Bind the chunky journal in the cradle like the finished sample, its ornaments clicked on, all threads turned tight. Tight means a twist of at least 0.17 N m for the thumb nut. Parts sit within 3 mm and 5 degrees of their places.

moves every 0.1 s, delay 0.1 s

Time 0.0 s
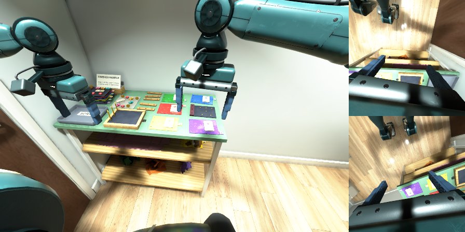C538 R517557324500600499404500528110e581514286 L430566328499600500404499529110e377517275

hold
B503501502
B510504509
B520508517
B531512526
B540516534
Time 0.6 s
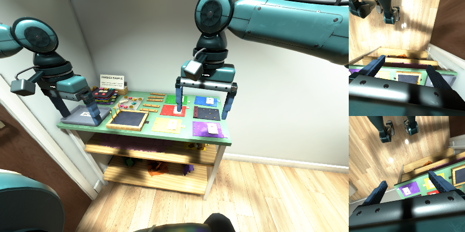C538 R517557324500600499404500528110e581514284 L429565329499600501404499529110e378517275

B547519541
B553522546
B558524550
B561526552
B563527554
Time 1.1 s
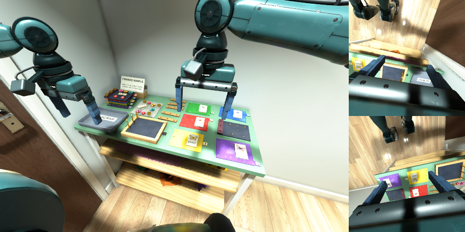C538 R517557324500600499404500528110e582514281 L429566328499600500404499529110e378517274

B563527555
B561526553
B558524550
B553522545
B546519540
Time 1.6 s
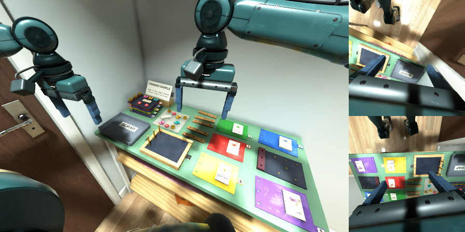C538 R517557324500600499404500528110e581514285 L430566328500600500404500529110e377517275

B538515533
B529511526
B519508517
B510504509
hold
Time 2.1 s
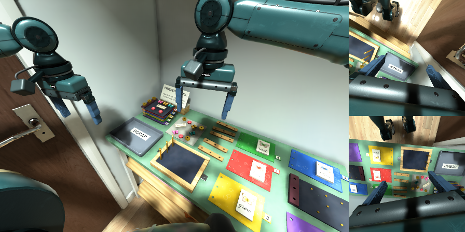C538 R517557324500600499404500528110e581514285 L430566328500600500404500529110e378517274

hold
hold
hold
hold
hold
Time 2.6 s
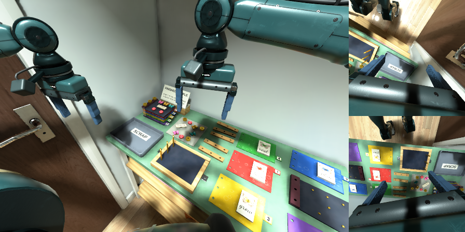C538 R517557324500600499404500528110e581514286 L430566328499600500404499529110e378517275

R509500493500501500460 L498510498
R519501487500501500460 L496522497
R528501480500502500460 L494533495
R533501476500502500500 L493539494e490532496
R539502472500503500500 L492546493e495513492
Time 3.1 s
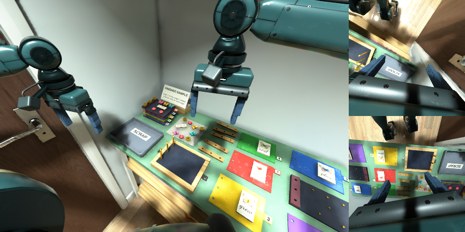C538 R528557316500600500405500530082e593514280 L427578327500600500404500529110e374528274

R543502469500503500500 L491550493500500501460e498495490
R546501468499503500500 L492553494500500501460
R546501468499503500500 L494553496500500501460
R541502471499503500500e534506463 L504539505500504500460
R534502475500503500500 L515518514500508500460
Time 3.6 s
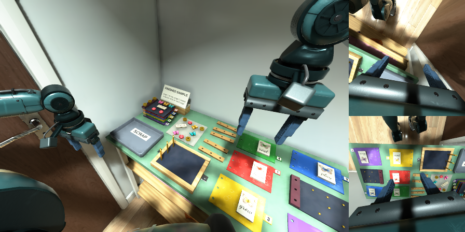C538 R551558300499600500406499535069e615518262 L425603325500600500405500531083e373533274

R529501479 L521506521499511500460e509587525
R532502477499502499500 L526502525499512500466
R539504473499503499500 L535497532500515500500e537564543
R544509469499504500500 L540495536500517500500e541536548
R544515469500504500500 L542493538500517500500e539510548
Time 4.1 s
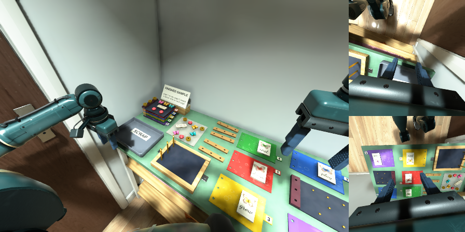C538 R568560288500600500408500539069e625522247 L439604339500600500414500551043e382566288

R541523471500504500500 L540494537500517500500e537497544
R538530473499503499500 L540494538500517500500e536490540
R533537476499503499500 L540494538500517499500e536484536
R528543480500504500500 L539494538501516499500e538485532
R524548483500504500500 L539494538501517499500e542489529
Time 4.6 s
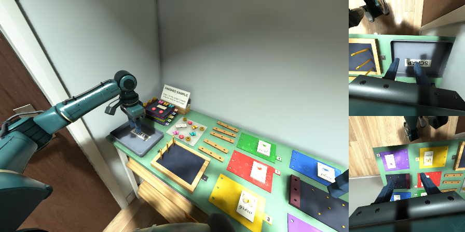C538 R588575274500600500411500545069e633535219 L460601359499600499434500575040e402565311

R522549485500503499500 L539495537500517499500
R520550486500503499500 L537495536500516499500
R520550486500503500500 L534496533501514499500
R519548486500503500500 L528497527501512499500
R518544487500503500500 L520498519500508499500
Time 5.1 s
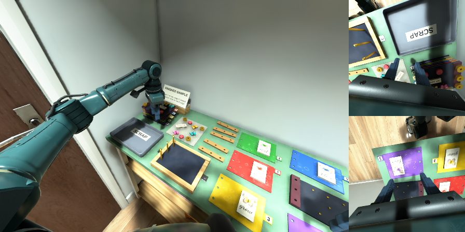C538 R600604266500600500414500551069e630544197 L480597379499600500460500592040e431558325

R514535490500503499500 L511499511500504499500
R509524493
R505514496 L500501501
hold
hold
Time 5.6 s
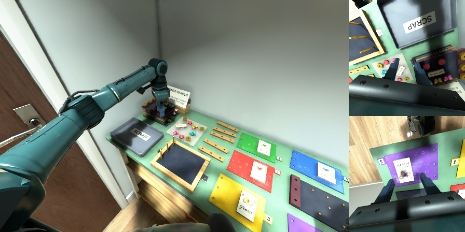C538 R604616262500600500416500554069e629545193 L483597382499600500463500593040e435557326

hold
hold
R500508497
R501517495
R501521494500501501500
R500520496
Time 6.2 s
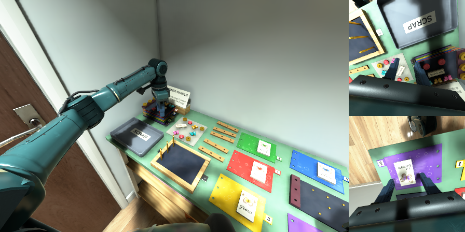C538 R605621261500600500416500554069e629545193 L483597382500600500463500593040e435557326

R500518498
R500514499
R500508499
hold
hold
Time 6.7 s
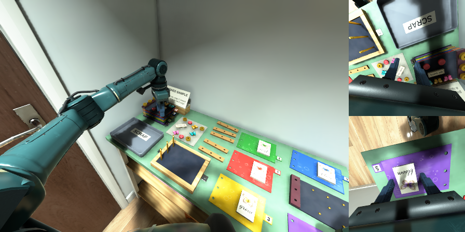C538 R605627260499600500416500554069e630545194 L483597382500600500463500593040e435557326

R500500500500500500468
hold
hold
hold
hold
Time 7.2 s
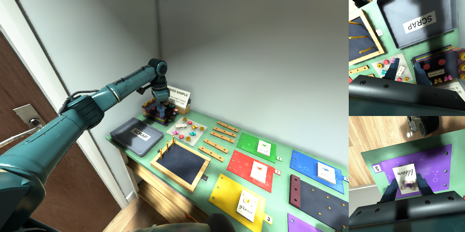C538 R604627260499600500416500554050e630545194 L483597382500600500463500593040e435557326

hold
R500498501
R500491501
R499481501
R495470503
R490463507
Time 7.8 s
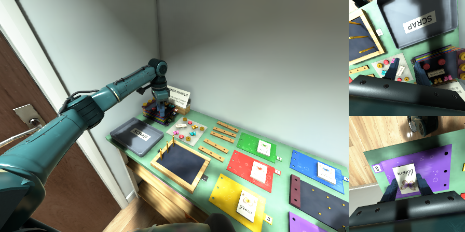C538 R604622260499600500416500554049e629544193 L483597382500600500463500593040e435557326

R481461515
R471465522
R464472527500500500500
R460479530e509493557 Le500500500
R458485531501501500500
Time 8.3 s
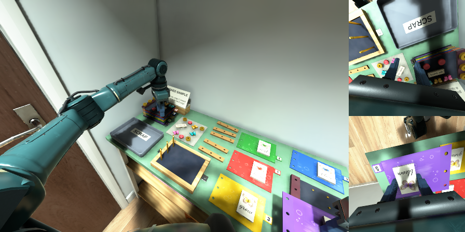C538 R591604270500600500416500554049e633543212 L483597382500600500463500593040e435557326

R457489532
R457494532
R457496532
R456497532500500501500
R455498532e475493560
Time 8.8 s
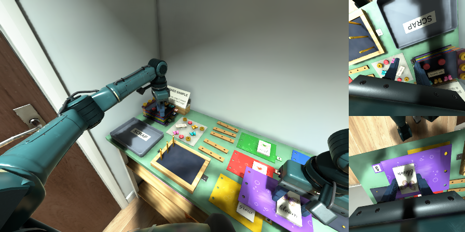C538 R570600285501600500417500555049e630540240 L483597382500600500463500593040e435557326

R456499532
R457500532501501500500
R457500532
R456500533
R456500532e462499537
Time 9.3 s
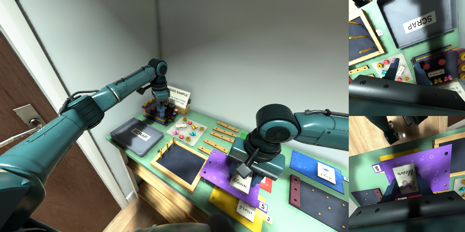C538 R547600302500600500417500556049e614538270 L483597382500600500463500593040e435557326

R457500532e460497533
R461499529
R466499526
R475499519
R484500513
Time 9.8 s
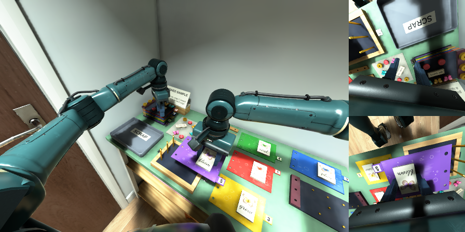C538 R523599319500600500417500556049e591538288 L483597382500600500463500593040e435557326

R492500506
hold
hold
R501500500500501500500
hold
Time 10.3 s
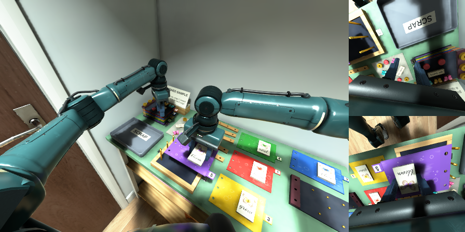C538 R520599321500600500417500556049e588539289 L483597382500600500463500593040e435557326

hold
R494500504
R488501508
R483502511
R482504511
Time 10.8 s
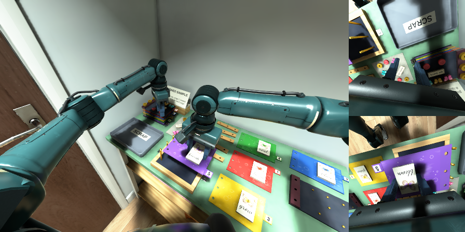C538 R518600323500600500418500557049e586539290 L483597382500600500463500593040e435557326

R485505509501501501500
R490506506
R496506503
R499507501500500500500
R500507500
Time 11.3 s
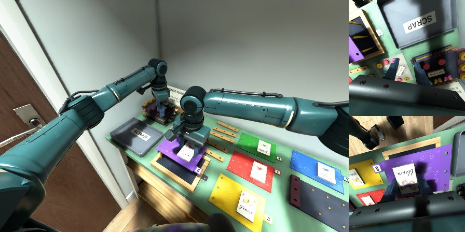C538 R511602327499600501418499557049e579541293 L483597382500600500463500593040e435557326

R500507500
R501507500
R501507500
R500504500
hold
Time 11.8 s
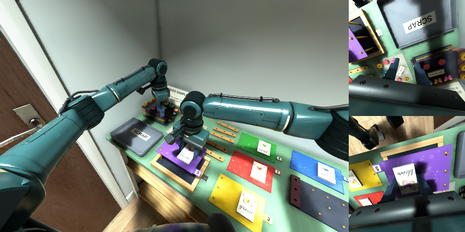C538 R511606327499600500418499557049e579543293 L483597382500600500463500593040e435557326

R500501500
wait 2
R500498500
R500495500e497494501
R500496500e498495501
R500500500e499498500 Le499498500
R500503500
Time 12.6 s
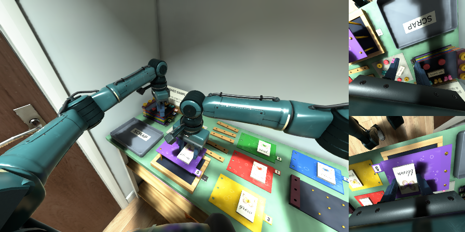C538 R511606326500600500418500558049e579543293 L483598382500600500463500593040e435557326

R500504500
R500502500
hold
hold
hold
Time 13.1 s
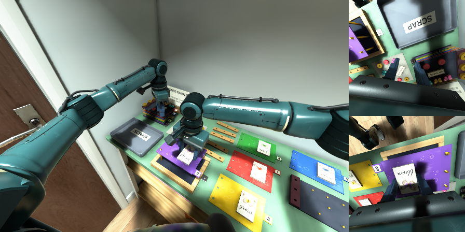C538 R511607326499600500418499558049e579543293 L483597382500600500463500593040e435557326

R500509500
R500518500
R500525500
R500527500
R500524500
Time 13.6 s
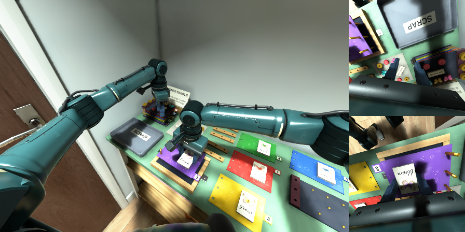C538 R511615327499600500418499558049e578546293 L483597382500600500463500593040e435557326

R500519500
R500513500
R500509500500500500519
hold
hold
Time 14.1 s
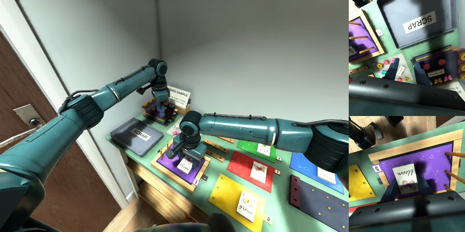C538 R511623327499600500418499558054e577552293 L483597382500600500463500593040e435557326

hold
R500500500
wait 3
R500498500
R503491498
R507482495e508486499 L502500499500501500497
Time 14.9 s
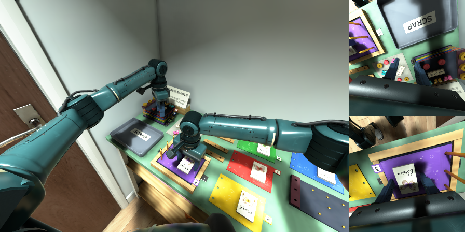C538 R512621326499600500418499558068e578551292 L483597382500600500463500593040e435557326

R517476489 L509500494500504500500
R529475486 L518501488500509500500
R540481492 L529502481500513500500
R547488501 L538502476500517499500
R550495510 L542502473500519499500
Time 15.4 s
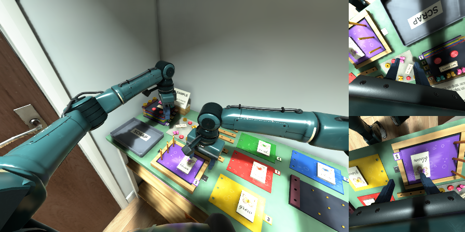C538 R526611322499600501418499558068e590545288 L493598375500600500478500597037e437558326

R550500516499499499500 L543502471500520500500
R549502518e522498485 L544504470500521500500
R549502518e519497486 L543507471500521500500
R550502519e518498486 L543511471500521499500
R550503518500499500500 L542515471500521499500
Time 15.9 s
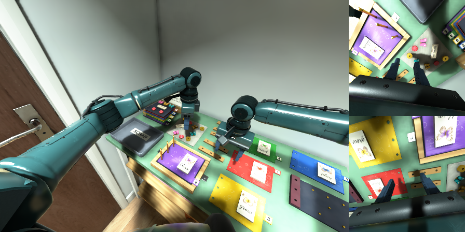C538 R552611331500600500418500557068e604544279 L515600360500600500515500599037e449560326

R549503518 L541520472500522500500
R549503518 L539524474500521500500
R549503518 L534526477500520499500
R549504518 L528526481500517499500
R549504518 L520521486500513500500
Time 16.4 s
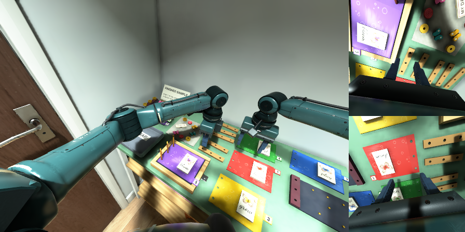C538 R578613341499600500417499556068e610545274 L536612346500600500551499586037e463565323

R548505518500499499500 L513514491500508500500
R544505517e494502505 L507507496500504499500
R538505514e493502506
R529504511e493503506 L500500500500500500500
R519503507
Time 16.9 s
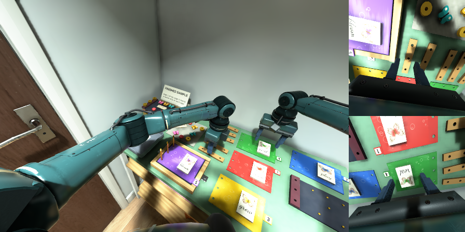C538 R601616350500600500417500555068e609548275 L541617343501600500560499580037e469568321

R509502504
hold
hold
hold
L501508501500501500500
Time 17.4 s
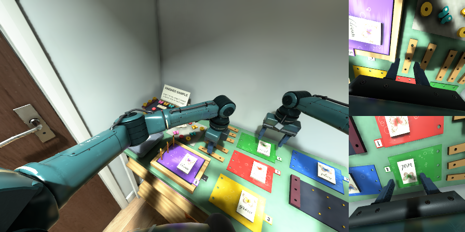C538 R605616351500600500417500555068e607549277 L541617343500600500560500580037e469568321

L502515502
L502519502500501500500
L502517502
L501515502
L500513501500500500472
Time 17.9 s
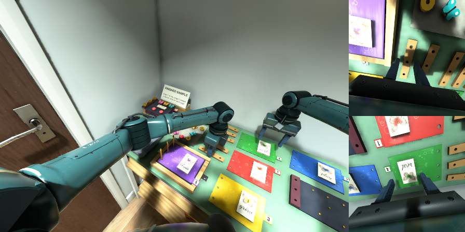C538 R605616351500600500417500555068e607549277 L542624344500600500561500579037e470570319

L500508500
hold
hold
hold
hold
L500498500
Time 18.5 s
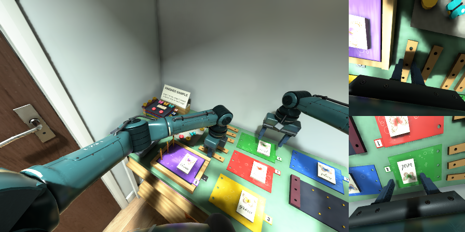C538 R605616351500600500417500555068e607549277 L542627344500600500561500579021e471572319

L500490500
L499481500500499500500e498489505
L498472500500493500500
L495468500500486500500
L491466500499476500500
